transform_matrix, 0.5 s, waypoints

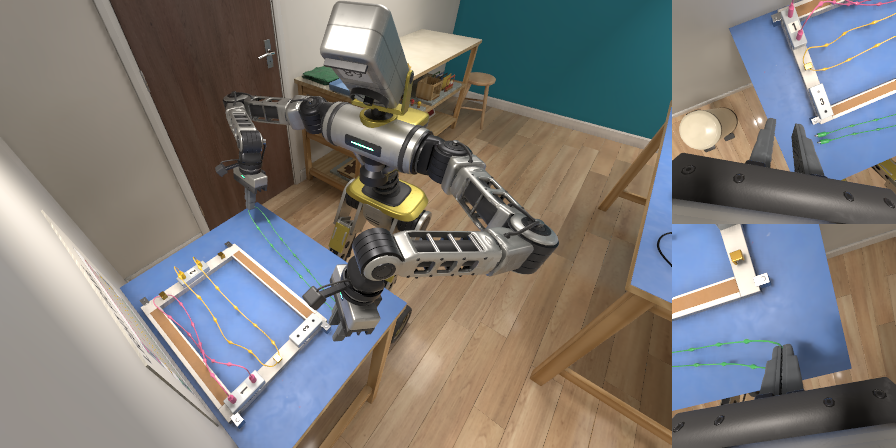R 333 -267 102, 24 -2 -97, -11 -99 -1, 0. L 526 234 197, 23 -18 -96, -62 -79 0, 22. Base. Camera 736 403 741, -55 -44 -71, -62 79 -1
right matrix: 0.964 -0.112 0.242 0.333 -0.111 -0.994 -0.019 -0.267 0.243 -0.009 -0.970 0.102; gripper: 0.000
left matrix: 0.754 -0.615 0.230 0.526 -0.588 -0.788 -0.183 0.234 0.293 0.003 -0.956 0.197; gripper: 0.022
base: 0.000 0.000 0.000

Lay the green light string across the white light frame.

right matrix: 0.926 0.078 0.371 0.456 0.070 -0.997 0.035 -0.271 0.372 -0.006 -0.928 0.094
left matrix: 0.754 -0.615 0.229 0.526 -0.588 -0.788 -0.182 0.234 0.293 0.003 -0.956 0.197
